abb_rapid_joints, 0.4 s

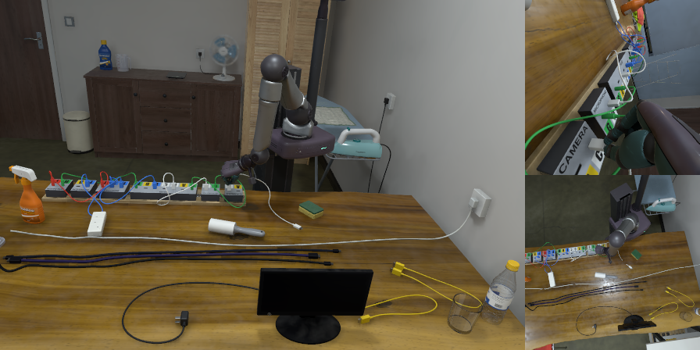R joints 59 50 -8 130 86 -43 -46, 27 -308 845, -50 23 -84, -43 -90 1, 0, tips 12 40 125, 19 53 126, 6 44 67, -10 40 59, -21 39 53. Torso joints 736. Base. Camera 1432 -1001 1647, -77 47 -43, 49 87 7
MoveAbsJ [59.0,50.5,-7.6,129.9,86.4,-42.5,-46.1], vmax, fine, tool0;
g_MoveTo 0.0;
Set_thumb [12.1,39.8,124.7];
Set_index [18.7,52.5,126.1];
Set_middle [6.4,43.9,66.6];
Set_ring [-9.8,40.3,58.8];
Set_little [-21.1,39.5,53.2];
Set_torso [736.0];
Set_base [0.0,0.0,0.0];

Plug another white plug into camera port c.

MoveAbsJ [59.1,51.9,-7.5,129.8,85.5,-42.0,-44.6], vmax, fine, tool0;
Set_thumb [16.2,54.8,119.8];
Set_index [19.6,38.6,120.5];
Set_middle [6.4,43.9,67.6];
Set_ring [-9.8,41.3,59.8];
Set_little [-20.8,40.2,54.0];
Set_torso [735.1];
Set_base [-0.1,0.0,0.0];
